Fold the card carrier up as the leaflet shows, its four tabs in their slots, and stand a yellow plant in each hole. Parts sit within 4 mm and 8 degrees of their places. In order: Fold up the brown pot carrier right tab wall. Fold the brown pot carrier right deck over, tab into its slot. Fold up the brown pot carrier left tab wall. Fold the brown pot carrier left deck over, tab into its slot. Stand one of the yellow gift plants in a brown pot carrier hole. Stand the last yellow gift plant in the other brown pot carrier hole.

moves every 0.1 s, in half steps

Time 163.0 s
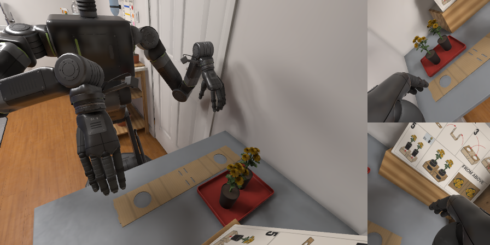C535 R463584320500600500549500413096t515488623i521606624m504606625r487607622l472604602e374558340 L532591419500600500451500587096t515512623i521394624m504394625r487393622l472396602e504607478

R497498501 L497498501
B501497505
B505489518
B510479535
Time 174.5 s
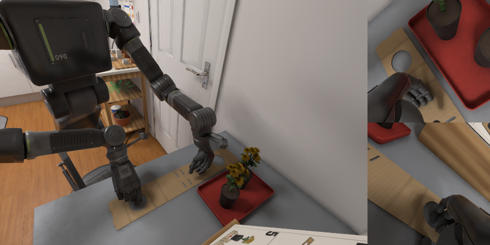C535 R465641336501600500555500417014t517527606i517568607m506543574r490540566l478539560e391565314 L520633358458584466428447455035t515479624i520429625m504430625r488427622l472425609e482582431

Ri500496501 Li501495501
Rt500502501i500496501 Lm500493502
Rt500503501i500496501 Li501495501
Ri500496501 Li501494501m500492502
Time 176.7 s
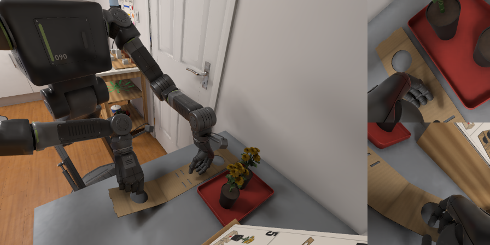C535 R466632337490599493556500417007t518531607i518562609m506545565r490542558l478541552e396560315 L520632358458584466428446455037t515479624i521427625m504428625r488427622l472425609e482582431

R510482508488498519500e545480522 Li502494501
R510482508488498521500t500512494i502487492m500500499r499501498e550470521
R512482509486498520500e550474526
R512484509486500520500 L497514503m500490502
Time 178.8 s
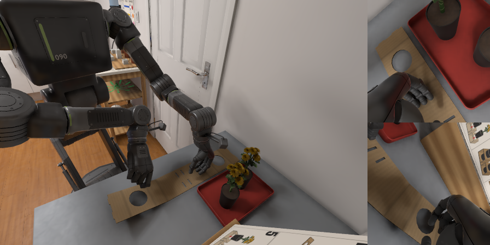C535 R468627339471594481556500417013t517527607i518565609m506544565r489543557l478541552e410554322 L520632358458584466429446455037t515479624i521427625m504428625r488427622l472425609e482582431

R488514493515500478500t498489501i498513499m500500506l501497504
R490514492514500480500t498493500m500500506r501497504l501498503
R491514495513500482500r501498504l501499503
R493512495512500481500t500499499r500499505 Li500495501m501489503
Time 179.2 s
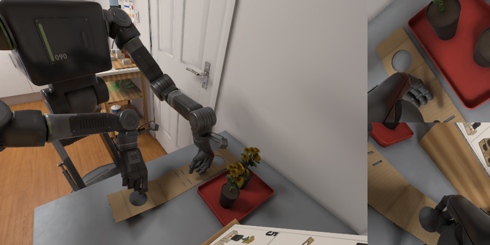C535 R467630338485598490556500417030t515516607i516578608m506544573r490540563l479538557e402556316 L520632358458584466428446455037t515479624i521427625m504427625r488427622l472425609e482582431

R493510495512500481500m500500501r500500502l500500502
R491514495511500483500m500500501r500500502
R491516495511500483500r500500501
R493500495509500488500l500501501
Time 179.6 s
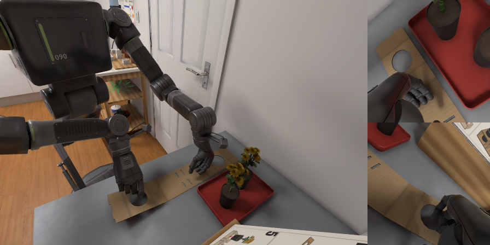C535 R466633337497600498556500417030t516516607i516578608m506544574r490540566l478538559e395558312 L520632358458584466428446455037t515479624i521427626m504428626r488427622l472425609e482582431

R495468496505500493500
R497442497
R497432497e491472484
R497446497
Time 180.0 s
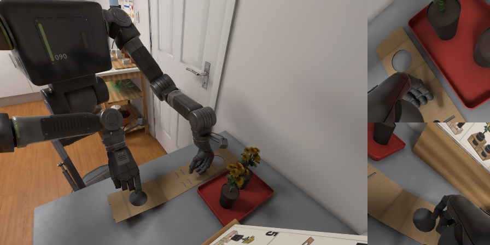C535 R465624337500600500556499417030t516516607i516578608m506544574r490540566l478539559e392554309 L520632358458584466428446455037t515479624i521427626m504428626r488427622l472425609e482581431

R500472500
hold
Lm501489502
hold
R500498500 Li500495500
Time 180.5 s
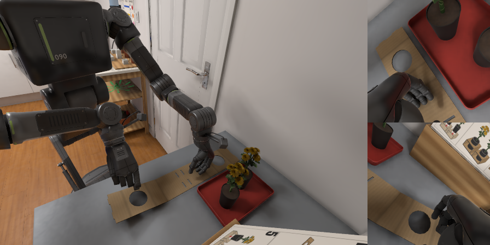C535 R465621337500600500556500417030t516516607i516578608m506544574r490540566l478539559e392552308 L520632358458584466428446455037t515479624i521427625m504428625r488427622l472425609e482581431

hold
Rt500500501i500501502m500500501
Rt501496508i501506510m499501512
Rt503487515i502517516m498514535
Rt498478515i505523514m499537547
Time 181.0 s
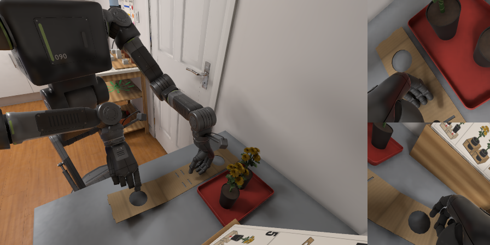C535 R465621337500600500556500417039t517511615i516586618m506545589r490540566l478539559e392552308 L520632358458584466428446455037t515479624i521427625m504428625r488427622l472425609e482581431

Rt498478508i505516507m501557537 Li499496501
Rt499485502i506506501m502543518
Rt500494500i504503499m501528502
Rt500497499m500512499
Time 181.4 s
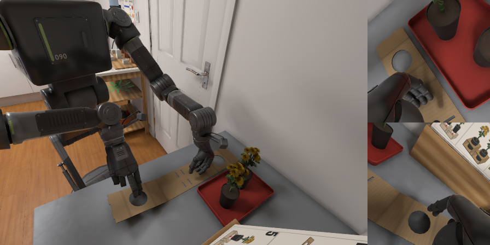C535 R465621337500600500556500417096t516489623i523601626m506601626r490540566l478539559e392552308 L520632358458584466428446455037t515479624i521427625m504428625r488427622l472425609e482581431

hold
R498498499503508499500t499506501i500497500m500493500 Li500496500
R493494495505522498500t500512502i500491500m500488500
R488492491510534497500t500515502i500491500m500488500
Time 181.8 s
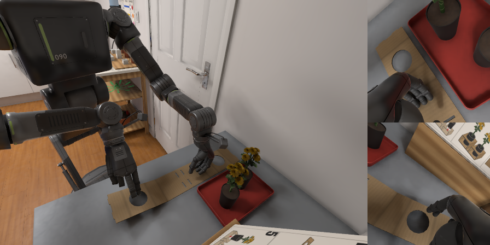C535 R464620336501600501551501414090t515493624i523597627m506598626r490540566l478539559e392553308 L520632358458584466428446455037t515479624i521427625m504428625r488427622l472425609e482581431

R485490490510540497500m500489500 Lm500488503
R485490490510540497500i500494499m500488500 Li501496501
R486490491508540497500i500491500m500488500
R486490491510540497500t500501498i500490500m500488500
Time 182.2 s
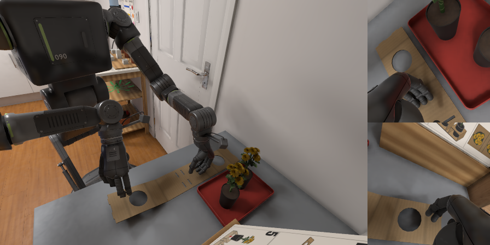C535 R461618334505600508522506403065t515504625i523586626m506582626r490540566l478539559e391555309 L520632358458584466428446455037t515479624i521427625m504428625r488427622l472425609e482581431

R486490492510538497500t500506499i500489500m500495500
R486490491509538499500t500508500i500491500m500495500e501492496
R486490491509538499500t500510500i500495500e504488495
R488488491508538497500t500499500m500498500e505488498 Lm499488503
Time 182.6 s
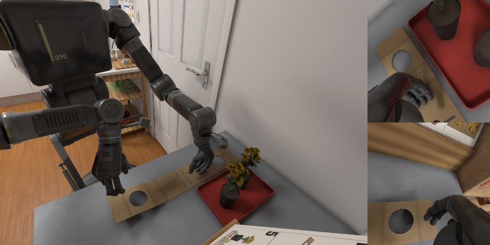C535 R459617333509599512499512401049t515512625i523576626m506576626r490540566l478539559e391554308 L520632358458584466428446455037t515479624i521427625m504428625r488427622l472425609e482582431

R486490492510538497500t500510499i500493499m500494499r500500499l501500499e500486496
R486490491510540497500t500501500i500499500m501500500r500500501l501500500e498486495 Lm499487503
R485492490510540497500t500505500m500501500r500500501e495496496
R486492492510538497500t500502500r500500501e493498495
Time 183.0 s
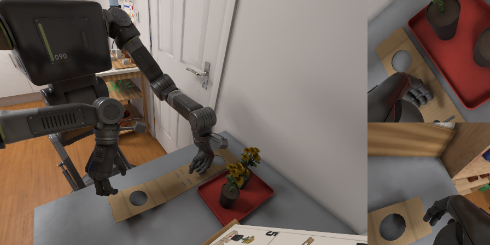C535 R456615331516597515470520407043t515517625i523574626m506575625r490540566l479539559e390552307 L520632358458584466428446455037t515479624i521427625m504428625r488427622l472425609e482581431

R486492492510538497500m500501500e494490493 Li501497501
R486490491510538497500e493486491
R486490491510538495500
R486492492510538495500
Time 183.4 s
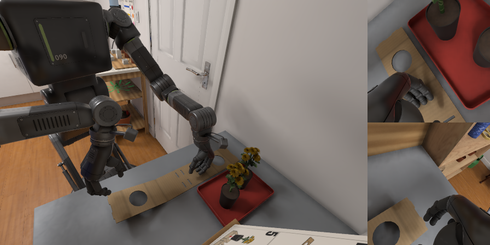C535 R453613329523596517447527420042t515519625i523575626m506575625r490540566l479539559e388551306 L520632358458584466428446455037t515479624i521428626m504428625r488427622l472425609e482582431

R484494492510538495500e486490491 Lm500487502
R484496492512538496500e483486489
R485496490513538494500e476492489
R482508491515532489500
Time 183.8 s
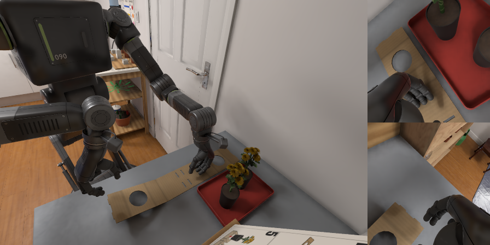C535 R450613327532593518430535438042t515519625i523575626m506575625r490540566l479539559e385550304 L520632358458584466428446455037t515479624i521428626m504427625r488427622l472425609e482581431

R479526488517524483500 Li500497500
R482540491518514481500
R490546494515506482500
R496552499510500485500 Li500497500
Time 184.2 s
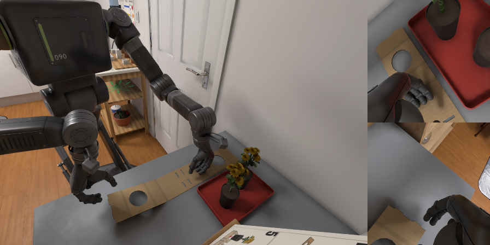C535 R448621326544586525430550450042t515519625i523575626m506575625r490540566l479539559e374554302 L520632358458584466428447455037t515479624i521427625m504427625r488427622l472425609e482581431

R500560500510500485500 Lm500488503
R505556504509500488500
R512544509
R518528513500498500500
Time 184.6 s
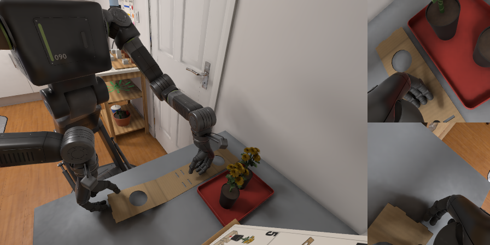C535 R449631327550582528433557452042t515519625i523575626m506575625r490540566l479539559e371559304 L520632358458584466428447455037t515479624i521427625m504427625r488427622l472425609e482581431

R524514516496500505500
R527506519491500512500
R529504520483502521500
R527504519478502530500 Li500498501
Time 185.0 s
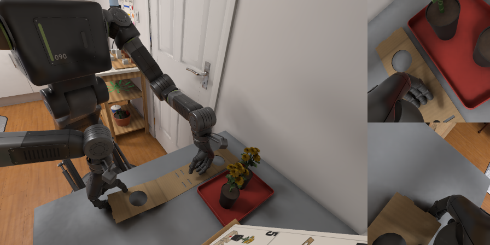C535 R454633330541589522428546448041t515519625i523574626m506575625r490540566l479539559e380561307 L520632358458584466428447455037t515479624i521427625m504427625r488427622l472425609e482581431

R523504518476502536500 Lm501488503
R520506514477502536500
R517506511477502536500
R517508511476502534500i501498499
